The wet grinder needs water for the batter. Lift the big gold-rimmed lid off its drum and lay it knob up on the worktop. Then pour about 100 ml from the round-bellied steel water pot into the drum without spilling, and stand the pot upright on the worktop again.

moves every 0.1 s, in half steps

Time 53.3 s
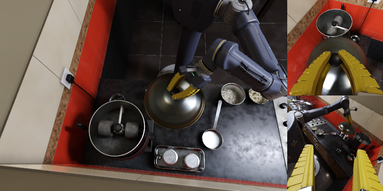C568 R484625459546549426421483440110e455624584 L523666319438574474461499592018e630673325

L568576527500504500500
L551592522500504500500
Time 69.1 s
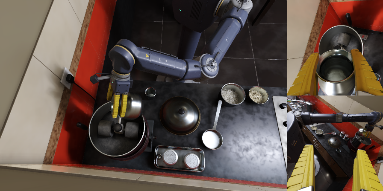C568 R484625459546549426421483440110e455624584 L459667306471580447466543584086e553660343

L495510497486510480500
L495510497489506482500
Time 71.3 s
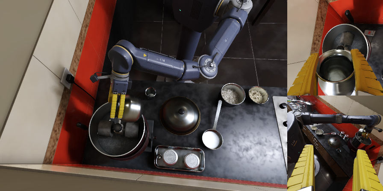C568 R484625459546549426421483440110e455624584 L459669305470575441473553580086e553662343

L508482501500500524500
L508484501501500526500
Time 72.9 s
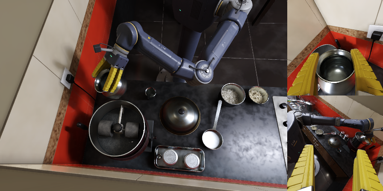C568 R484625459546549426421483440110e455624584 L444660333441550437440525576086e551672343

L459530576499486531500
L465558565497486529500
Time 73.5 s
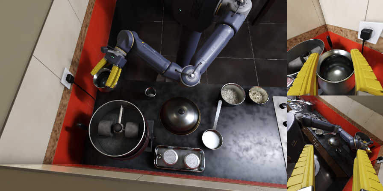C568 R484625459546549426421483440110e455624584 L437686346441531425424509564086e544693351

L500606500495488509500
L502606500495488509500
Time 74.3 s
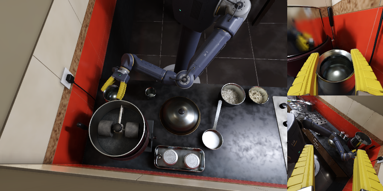C568 R484625459546549426421483440110e455624584 L437732345452517414413502549086e545722362

L505604493499494504500e504538524
L504602489e506534521
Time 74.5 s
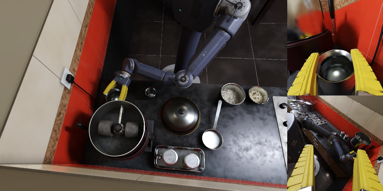C568 R484625459546549426421483440110e455624584 L438744344453515413412501547086e545726365

L504588489e505528517
L505572491e502520514
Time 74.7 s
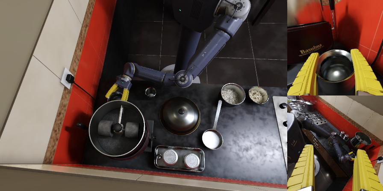C568 R484625459546549426421483440110e455624584 L438753343453515413412501547086e546730367

L503552495e500514512
L502534498500500500500e498510511
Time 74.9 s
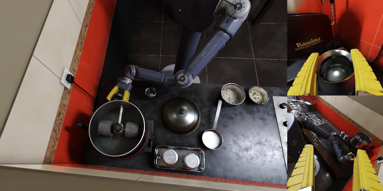C568 R484625459546549426421483440110e455624584 L438758343453516413412501547086e546732368

L500516500e497504507
Le498500502
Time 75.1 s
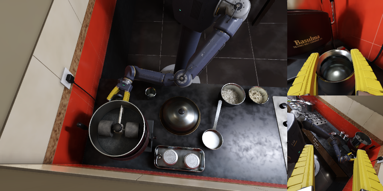C568 R484625459546549426421483440110e455624584 L438759343453515413412501547086e546732369

hold
hold
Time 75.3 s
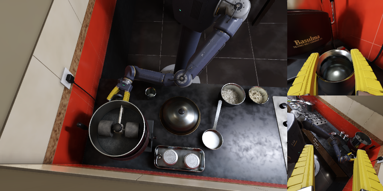C568 R484625459546549426421483440110e455624584 L438759343453515413412501547086e546732369

L500502500502500500518
hold
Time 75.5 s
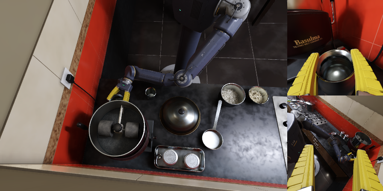C568 R484625459546549426421483440110e455624584 L438760343454515413412500547086e546732369

hold
L500502500500500500500
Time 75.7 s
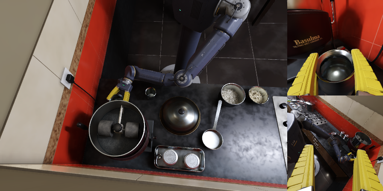C568 R484625459546549426421483440110e455624584 L438760343453516413412500547095e546732369

hold
L500500500
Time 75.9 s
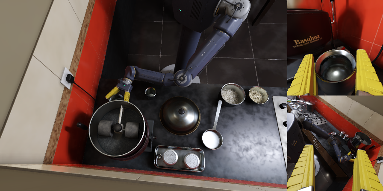C568 R484625459546549426421483440110e455624584 L438760343453515413412500547110e546732369

hold
hold
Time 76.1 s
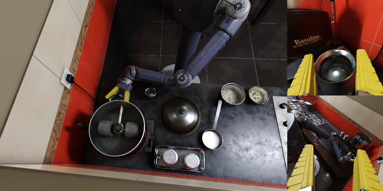C568 R484625459546549426421483440110e455624584 L438760343454515413412500547110e546732369

L506498509
L515496526
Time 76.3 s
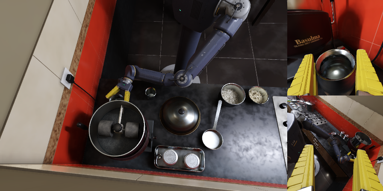C568 R484625459546549426421483440110e455624584 L439759344454516413412500547110e546733369

L527492548
L537488569
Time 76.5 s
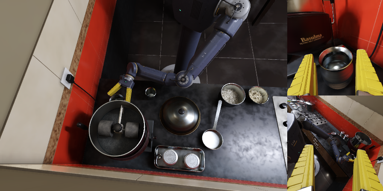C568 R484625459546549426421483440110e455624584 L442758350453516413412500547110e548735369

L538476577e519534515
L537456573e513526514
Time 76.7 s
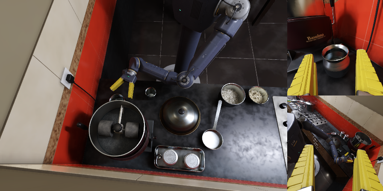C568 R484625459546549426421483440110e455624584 L447755359453516413412500548110e551739371

L533440561
L527432550
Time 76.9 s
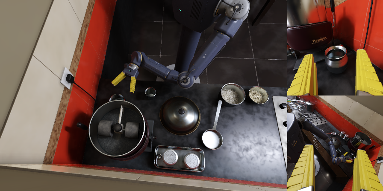C568 R484625459546549426422483440110e455624584 L450748365453516413412500548110e552742372

L519440537
L513454526
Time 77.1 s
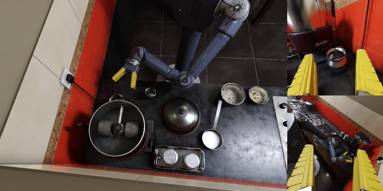C568 R484625459546549426421483440110e455624584 L452742369453516413412500547110e552743373

L507474515
L503490506
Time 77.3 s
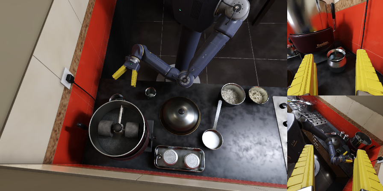C568 R484625459546549426421483440110e455624584 L453740370453516413412500547110e551743374

hold
L500500500
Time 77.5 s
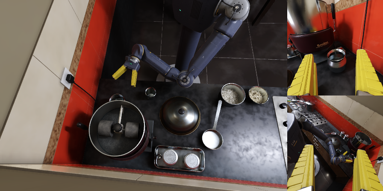C568 R484625459546549426421483440110e455624584 L453740370454516413412500547110e551743375

hold
hold
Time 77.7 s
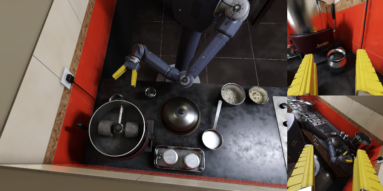C568 R484625459546549426421483440110e455624584 L453740370454516413412500547110e551743375

hold
hold
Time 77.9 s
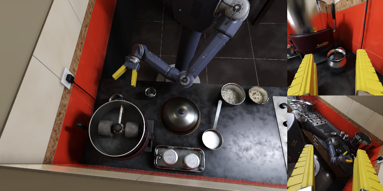C568 R484625459546549426421483440110e455624584 L453740370454516413412500547110e551744375

hold
hold
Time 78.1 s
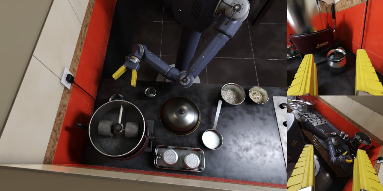C568 R484625459546549426421483440110e455624584 L453740370454516413412500547110e551744375

hold
hold
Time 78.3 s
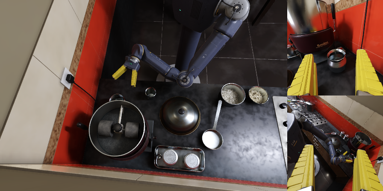C568 R484625459546549426421483440110e455624584 L453740370454516413412500547110e551744375

hold
hold
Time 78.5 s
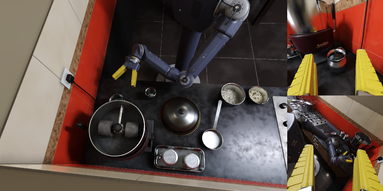C568 R484625459546549426421483440110e455624584 L453740370454516413412500547110e551744375

hold
hold
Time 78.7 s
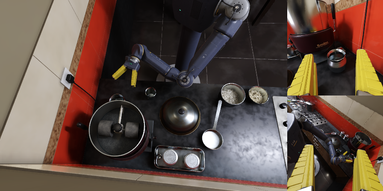C568 R484625459546549426421483440110e455624584 L453740370454516413412500547110e551743375

done
